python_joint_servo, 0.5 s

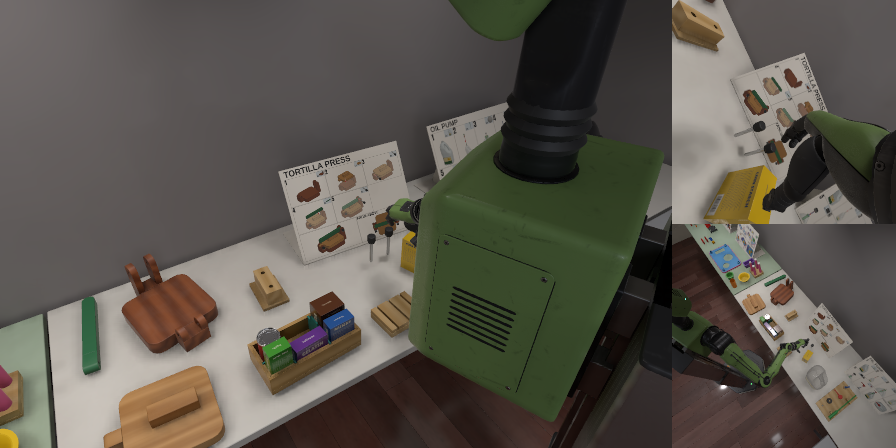R joints -16 47 96 -44 28, 427 -513 928, 6 -48 -87, 98 -12 13, 80, tips 15 -1 125, 24 94 126, 6 94 126, -10 41 66. Torso joints 856. Base. Camera -21 373 1668, 50 -64 -59, -80 -60 -3
arm.servo_j([-0.277, 0.827, 1.672, -0.769, 0.484])
arm.gripper.move(0.080)
arm.move_thumb(0.015, -0.001, 0.125)
arm.move_index(0.024, 0.094, 0.126)
arm.move_middle(0.006, 0.094, 0.126)
arm.move_ring(-0.010, 0.041, 0.066)
torso.move(0.856)
base.move(0.000, 0.000, 0.000)

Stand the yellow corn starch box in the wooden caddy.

arm.servo_j([-0.189, 0.794, 1.549, -0.907, 0.971])
arm.move_ring(-0.010, 0.041, 0.065)
base.move(0.000, 0.000, -0.001)
